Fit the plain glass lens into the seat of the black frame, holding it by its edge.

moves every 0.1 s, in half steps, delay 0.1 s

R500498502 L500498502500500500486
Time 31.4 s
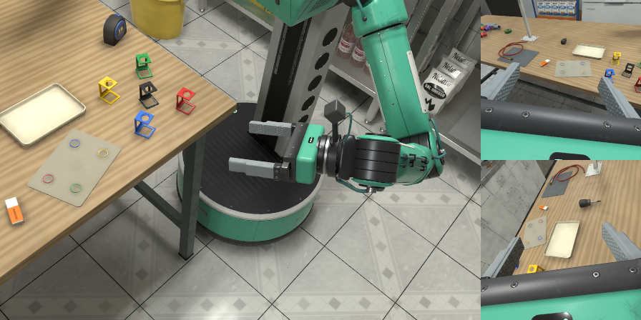C552 R410672504478538410409524533110e436706626 L521663383407524526532526591110e625707419

L495500505500500498500
L485504509499500496475
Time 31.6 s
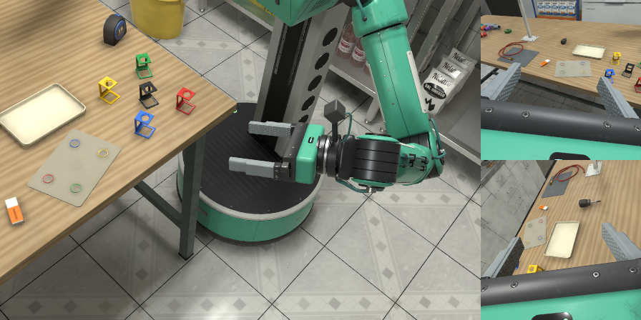C552 R410672504478538410409524533110e436706626 L521663383407524526532526591107e625707419

L468512516499498492500
L448520526500498488486
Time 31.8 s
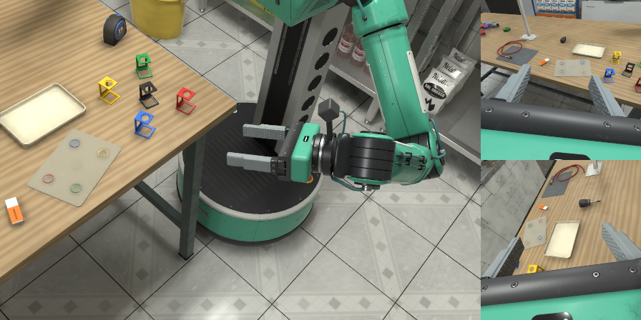C552 R410672504478539410409524533110e436706626 L518664384407526526533526591082e624707419

L429528533501498484500
L417534537500498480486
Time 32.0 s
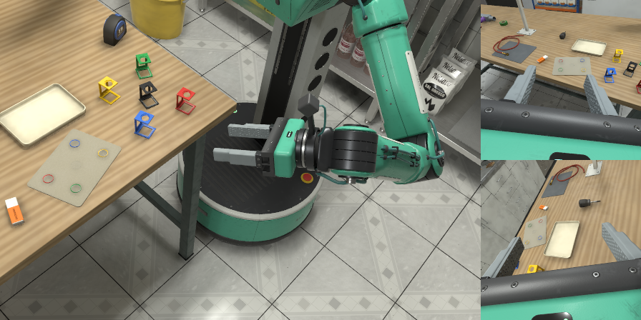C552 R410672504478539410409524533110e436706626 L511666387408531525533524591068e623706417

L412536540498496478500
L412538540498496478486
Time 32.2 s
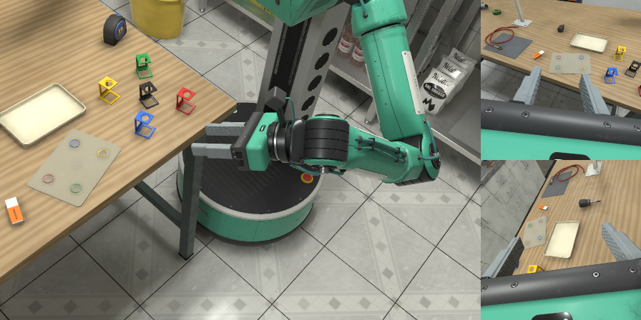C552 R410672504478539410409524533110e436706626 L504670390410537525534521592054e619704414

R503498504 L412540540498496478500
L414542540500496478500e415502481
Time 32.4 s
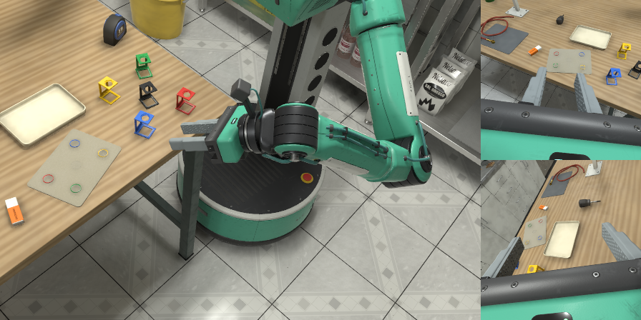C552 R410672504478539410409524533110e436706626 L492675395415547523535518592040e613702411

L414542540500496478500
L413544538498496478500
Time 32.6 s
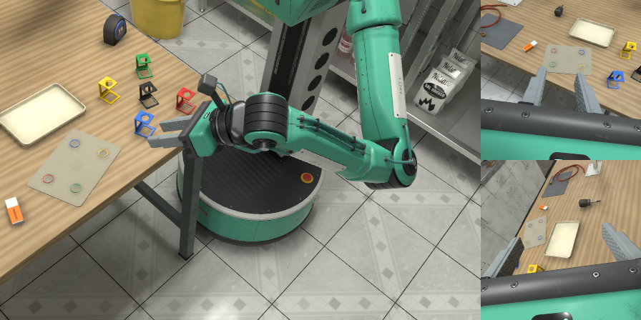C552 R410672504478539410409524533110e436706626 L485679398417552522535516592040e604702409

L415546538498496478500
L417548537500498478500
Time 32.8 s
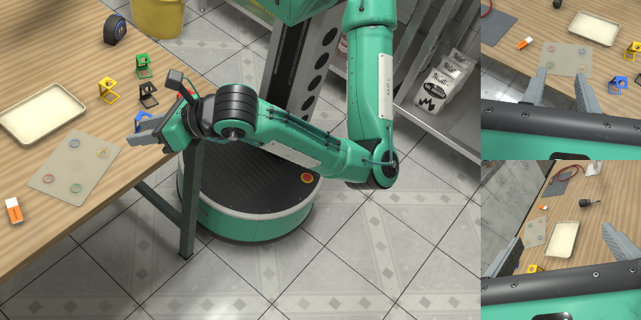C552 R410672504478539410409524533110e436706626 L472685403423561520535513593040e594702407

L417552537500498478500
L419554537498496478500
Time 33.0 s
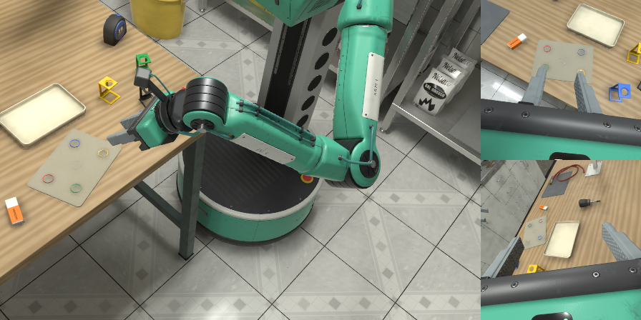C552 R410672504478539410409524533110e436706626 L463691407429567520535509593040e584702407

L423558534498496478500
L428562531498496480500
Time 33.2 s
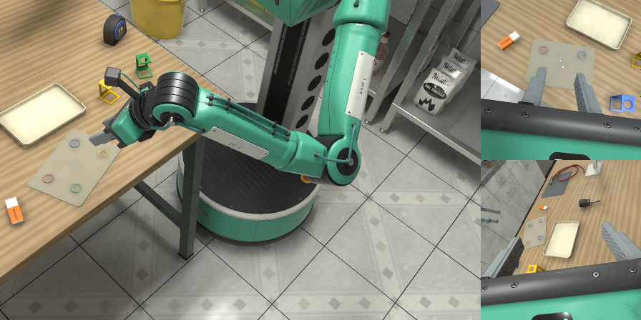C552 R410672504478539410409524533110e436706626 L454698411435573519535507594040e573702409

L434568530498496480500
L444570526498496480500
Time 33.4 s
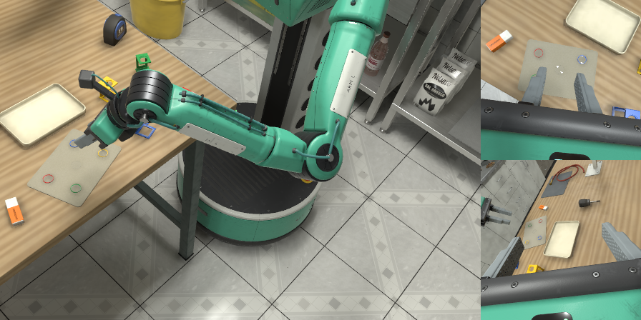C552 R410672504478538410409524533110e436706626 L445705415440578518534504594040e564702411

L461566519499498482500
L475556511499498486500
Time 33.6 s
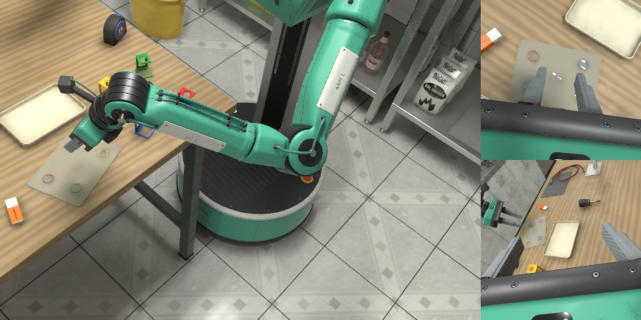C552 R409672504478538410409524533110e436706626 L439713417447583517533502594040e557702414

L489542504501498492500
L498528502501498496500e492500503
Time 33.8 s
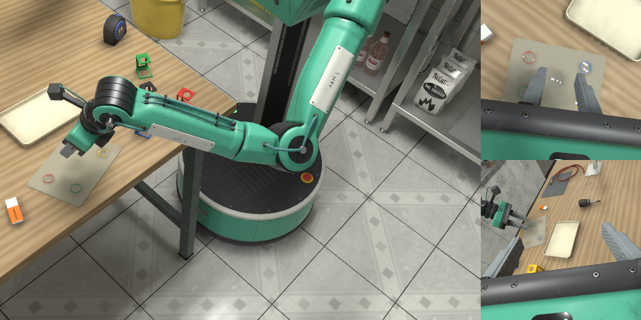C552 R409672504478538410409524533110e436706626 L437719418451585517533501594040e552703416

L502514502
L504504499500500498500
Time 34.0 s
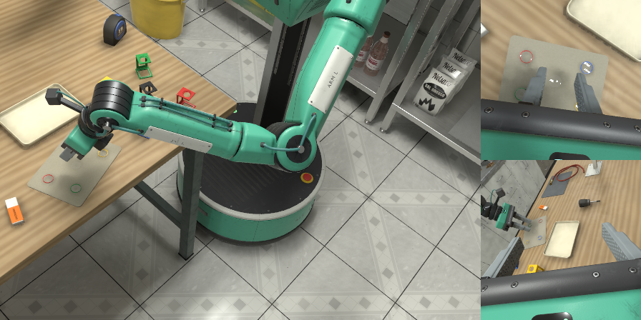C552 R410672504478538410409524533110e436706626 L437722419452586517532500595040e552703417

hold
hold
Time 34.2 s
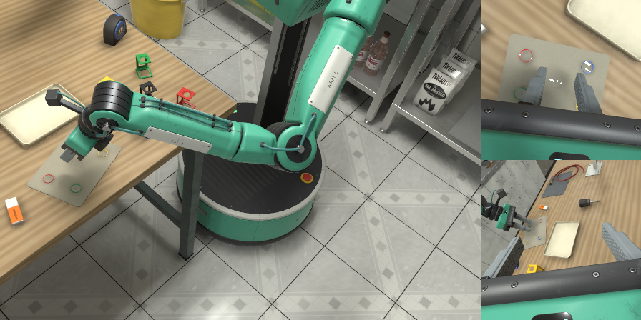C552 R410672505478538410409524533110e436706626 L437722418453586517532500595040e552703416

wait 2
L502496500
L504494501
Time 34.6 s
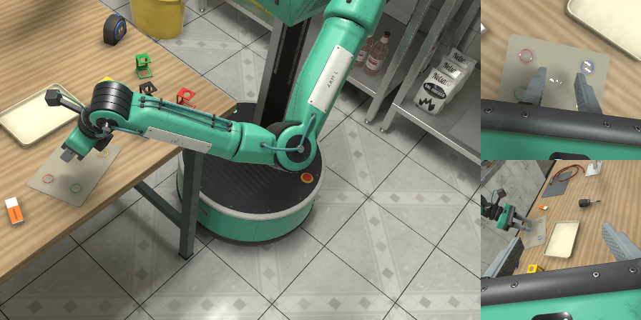C552 R410672505478538410409524533110e436706626 L437722419453586517532500595040e552703416

hold
L504498499
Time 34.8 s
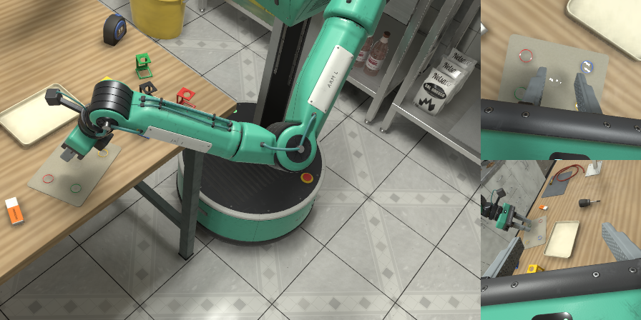C552 R409672504478538410409524533110e436706626 L437722419453586517532500595040e552702416

hold
hold
L502516498500500500489
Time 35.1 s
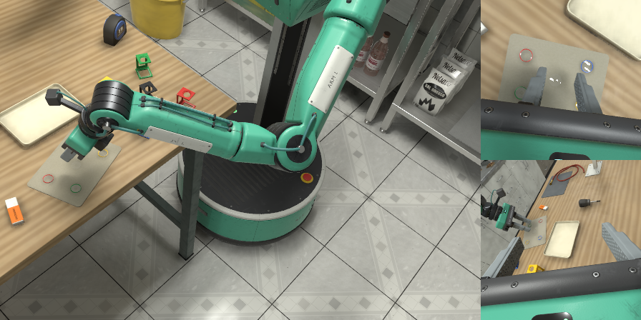C552 R410672504478538410409524533110e436706626 L437722419453586517532500595040e552702416

L501534494
L501540494
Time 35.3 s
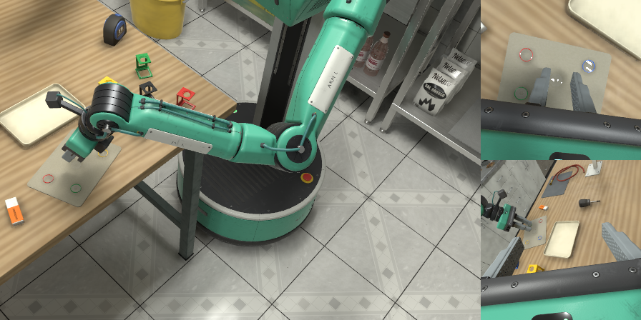C552 R410672505478538410409524533110e436706626 L437725418453587517532500595029e552703417

L501538496
L502528500
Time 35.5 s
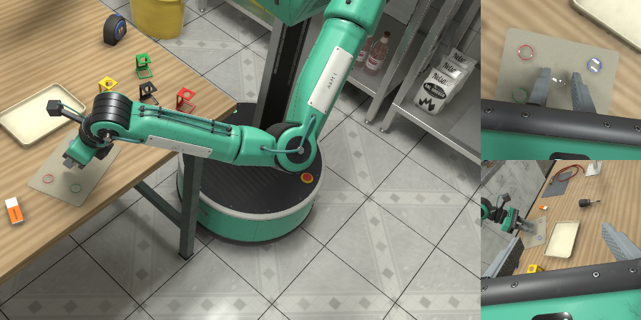C552 R409672504478538410409524533110e436706626 L437729417453587517532499595029e552705418

L502516502
L502506500
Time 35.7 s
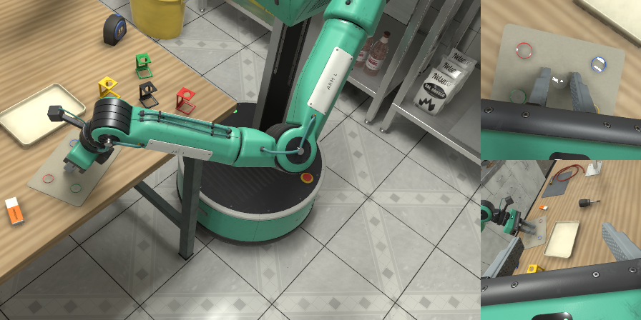C552 R410672504478538410409524533110e436706626 L437732417453587517532499595029e553706418

hold
hold
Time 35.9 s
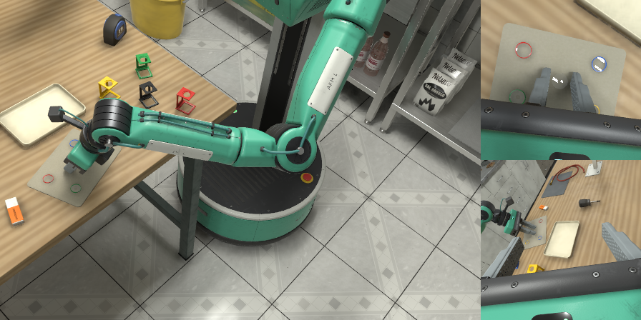C552 R410672505478538410409524533110e436706626 L437732417452586517532500595029e553706419

hold
L502502500500500500496
hold
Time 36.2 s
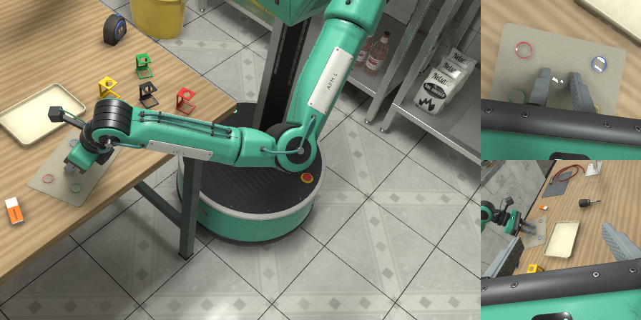C552 R410672505478538410409524533110e436706626 L437732417452586517532500595029e553706419

L502502500498500500496
hold
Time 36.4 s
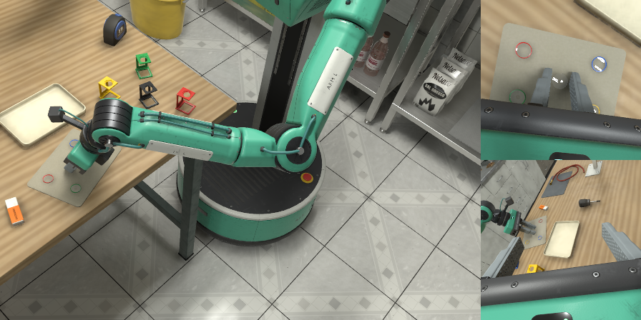C552 R410672505478538410409524533110e436706626 L437732417452586517532500595026e553706419

L502502500500500500496
hold
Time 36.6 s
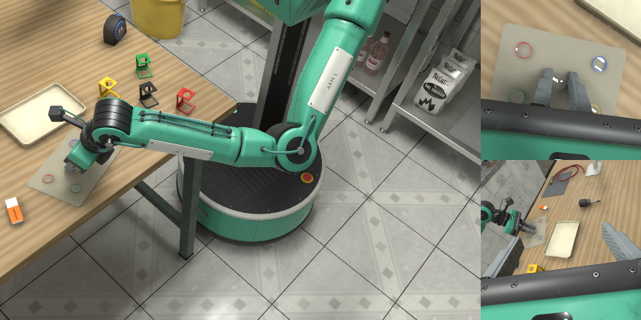C552 R410672505478538410409524533110e436707626 L437732417452586516532500595022e553706419

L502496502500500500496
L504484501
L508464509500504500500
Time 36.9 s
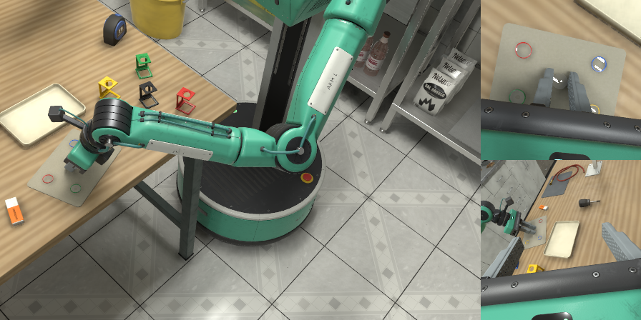C552 R409672504478538410409524533110e436707626 L437732417452586516532500595021e553706419

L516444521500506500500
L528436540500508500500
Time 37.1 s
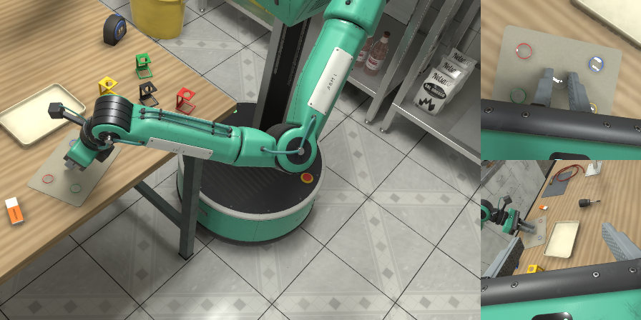C552 R409672504478538410409524533110e436707626 L437730418452586516533500595021e553705418

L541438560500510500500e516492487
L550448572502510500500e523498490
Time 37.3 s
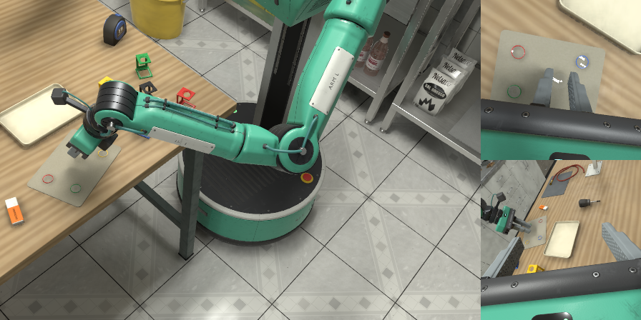C552 R409672504478538410409524533110e436706626 L439724421453586517535500594022e554704417

L553460580502512500500e522506496
L556470585502512500500e520512500
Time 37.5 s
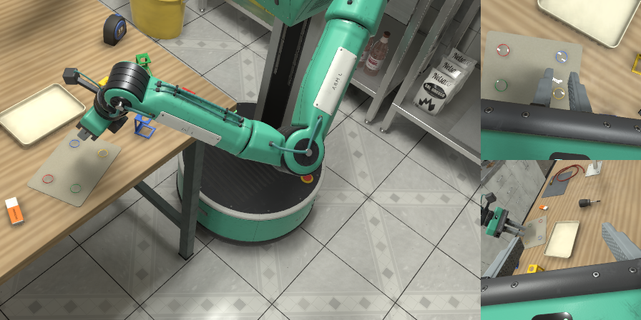C552 R410672505478538410409524533110e436706626 L445716430453586519539501592022e557704415

L559480589502512500500e519516505
L559488589502510500500e519518507
